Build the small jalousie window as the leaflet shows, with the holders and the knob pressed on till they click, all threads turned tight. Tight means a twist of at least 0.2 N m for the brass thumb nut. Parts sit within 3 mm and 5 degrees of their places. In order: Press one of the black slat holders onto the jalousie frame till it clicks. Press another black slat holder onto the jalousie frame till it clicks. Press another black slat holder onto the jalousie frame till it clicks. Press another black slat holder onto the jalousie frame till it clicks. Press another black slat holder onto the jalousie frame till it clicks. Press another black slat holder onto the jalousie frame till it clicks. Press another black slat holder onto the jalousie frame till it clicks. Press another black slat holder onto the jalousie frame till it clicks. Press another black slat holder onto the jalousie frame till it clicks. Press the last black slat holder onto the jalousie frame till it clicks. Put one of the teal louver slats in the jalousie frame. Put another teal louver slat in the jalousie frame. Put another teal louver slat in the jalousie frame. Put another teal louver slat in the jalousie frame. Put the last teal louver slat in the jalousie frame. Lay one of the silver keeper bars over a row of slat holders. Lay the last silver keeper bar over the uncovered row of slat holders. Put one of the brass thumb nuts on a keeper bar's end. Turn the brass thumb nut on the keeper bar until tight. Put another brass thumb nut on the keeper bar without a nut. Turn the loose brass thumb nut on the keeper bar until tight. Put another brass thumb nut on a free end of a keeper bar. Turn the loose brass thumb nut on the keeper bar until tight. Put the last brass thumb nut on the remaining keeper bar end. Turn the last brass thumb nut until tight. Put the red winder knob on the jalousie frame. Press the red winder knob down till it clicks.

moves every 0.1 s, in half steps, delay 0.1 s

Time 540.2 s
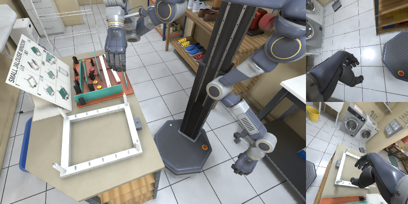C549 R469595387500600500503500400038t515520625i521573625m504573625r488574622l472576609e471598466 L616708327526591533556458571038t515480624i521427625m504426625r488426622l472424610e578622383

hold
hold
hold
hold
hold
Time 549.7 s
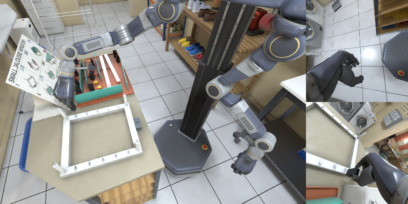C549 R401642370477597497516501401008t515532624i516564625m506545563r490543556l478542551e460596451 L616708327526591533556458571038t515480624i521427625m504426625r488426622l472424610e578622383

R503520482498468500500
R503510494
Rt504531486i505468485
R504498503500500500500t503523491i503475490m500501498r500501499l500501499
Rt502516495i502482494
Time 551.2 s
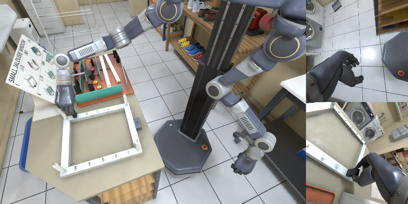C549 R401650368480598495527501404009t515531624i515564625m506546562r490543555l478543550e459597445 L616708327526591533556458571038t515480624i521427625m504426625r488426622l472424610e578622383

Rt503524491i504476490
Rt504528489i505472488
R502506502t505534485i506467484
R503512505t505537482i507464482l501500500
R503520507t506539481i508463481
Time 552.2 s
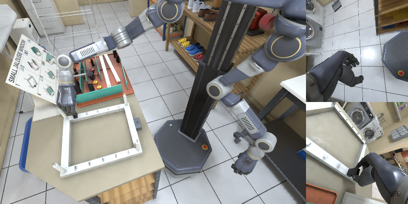C549 R402652368479598493527499404008t514532623i515564625m506546562r490543556l478542551e459597446 L616708327526591533556458571038t515480624i521427625m504426625r488426622l472424610e578622383

R502530510
R502536512
R504536513
hold
hold
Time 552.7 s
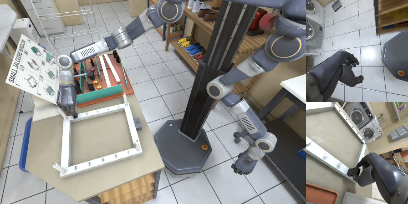C549 R402652369478597493527499404007t513534623i515565624m506546562r490543556l478542551e460598446 L616708327526591533556458571038t515480624i521427625m504426625r488426622l472424610e578622383

R503516505t503519493i503479493
R504500501t500499500i500499500
R504496499t500499500i500501500
R504494501t500498500i500503500
R506492501t500498500i500503500
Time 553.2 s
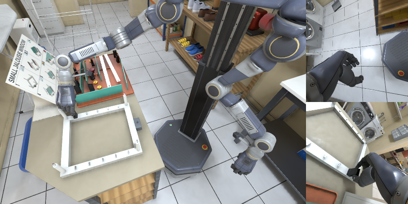C549 R402652369480598495527501404012t513530623i515568625m506546562r490543556l478542551e459597446 L616708327526591533556457571038t515480624i521427625m504426625r488426622l472424610e578622383

R504486501t500498500i500503500
R504464501t500498499
R503440505500506500500t500497500i500501500m500500501r500499501l500500501
R506436529500530500500t501495500i500499500m500499505r500498503l500498504e511490548
R511450556500556500500t502495501i500499500m500499506r500497504l500499503e535506572
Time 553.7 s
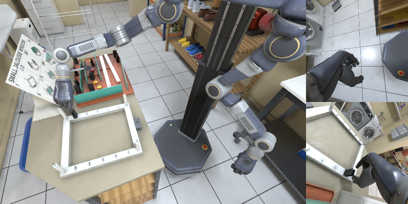C549 R402641371479598497518501402016t513527623i515571625m506545564r490542557l478541552e459595451 L616708327526591533556457571038t515480624i521427625m504426625r488426622l472424609e578622383

R517476575500574502500m500498508r500498506l501498505e559526574
R515498583500584502500i500501501m500499507r500499504e573538562
R515506583498588502500t501499501l500500503
R513508583500590500500r500500502l500500503
R513508585500590500500m500500502r500500502l500500502
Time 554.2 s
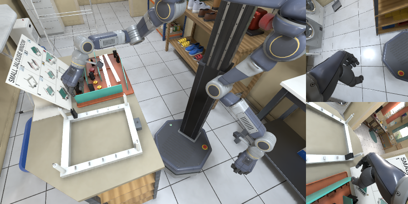C549 R406640394482598512444500417020t515523624i515571626m506543573r490540563l478540557e479605466 L616708327526591533556458571038t515480624i521427625m504426625r488426622l472424610e578622383

R511508587502590502500r500500502l501499502
R511508587502588500500r500500502
R511510583502582500500e536530477
R510518564502562500500
R508526540502540498500
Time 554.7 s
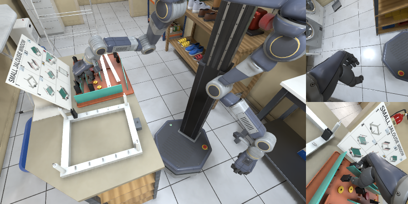C549 R408642414493598521403499474020t515523625i515571626m506543574r490540565l479539559e491615462 L616708327526591533556458571038t515480624i521427625m504426625r488426622l472424610e578622383

R505520521502520498500
hold
R502500500
hold
hold
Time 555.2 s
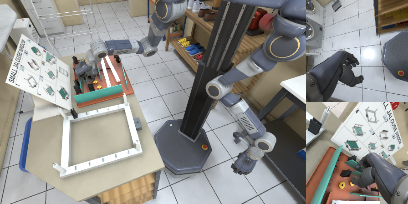C549 R409645418497597522401500487020t515523625i515571626m506543574r490540565l479539559e494617459 L616708327526591533556458571038t515480624i521427625m504426625r488426622l472424610e578622383

R502524500
R502546500500496498500
R504550501
R504542501e517508497
R502524500
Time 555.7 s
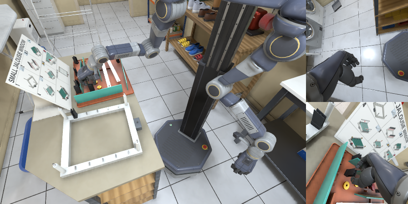C549 R409654418497597522401501485020t515523625i515571626m506543574r490540565l479539559e497619458 L616708327526591533556458571038t515480624i521427625m504426625r488426622l472424610e578622383

hold
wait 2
Rt500506500i500493500
hold
Ri500493500
Rt500505500i501493500
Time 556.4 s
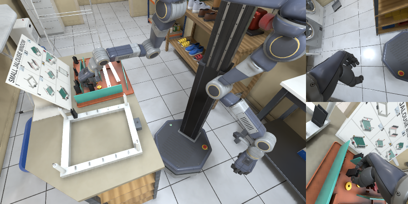C549 R409656418497597522401501485013t515527625i515566626m507543574r490540565l479539559e498619458 L616708327526591533556458571038t515480624i521427625m504426625r488426622l472424610e578622383

Rt500504499i501494499
Rt501511497i502488496m500500498r500500498l500501498
Rt502519494i503481493m500500497r500500497l500500497
Rt502521493i503480493l501500497
Rt502522493i503480493m500500497r500500497l501500497
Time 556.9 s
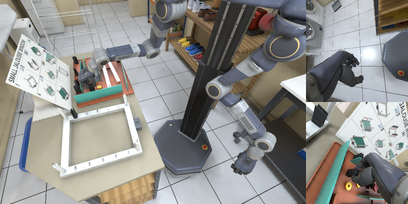C549 R409656418497597522401501485010t515528625i516563625m507543573r490540564l479539558e498619458 L616708327526591533556458571038t515480624i521427625m504426625r488426622l472424610e578622383

Rm500500497r500500497
Rt502520494m500500497l500500498
Rm500500497r500500497l500500498
hold
R502482500t503531488i505470487m500500497l500501498
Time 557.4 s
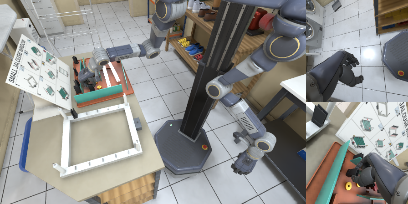C549 R409656418497597522401501485009t515529624i515563626m507544568r491540559l479539554e498619458 L616708327526591533556458571038t515480624i521427625m504426625r488426622l472424610e578622383

R502454500t505540481i508462480m500500497r499501498
R502426498t505540480i508462479m500500497
R505410497500496500500m500501498l500501499e460474520
R507418481500478500500m500501498r500501499l500501499
R509442453500450500500
